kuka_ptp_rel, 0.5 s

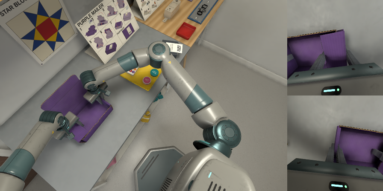R joints 96 23 -100 87 -85 82 -120, 659 -91 27, 1 0 -100, -6 100 0, 9. L joints 111 23 -125 93 -69 62 -118, 644 123 26, 1 -4 -100, -6 100 -4, 68. Torso joints 595. Base. Camera 249 42 911, 24 -33 -91, -79 -62 1

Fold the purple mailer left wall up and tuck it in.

R: PTP_REL {A1 0.09, A2 0.19, A3 0.00, A4 0.55, A5 -0.10, A6 -0.07, A7 0.36}
R: GRIP(0.0)
L: PTP_REL {A1 -0.08, A2 0.86, A3 1.90, A4 0.60, A5 -0.87, A6 1.74, A7 0.70}
L: GRIP(59.2)
SET_torso({t1 0.8})
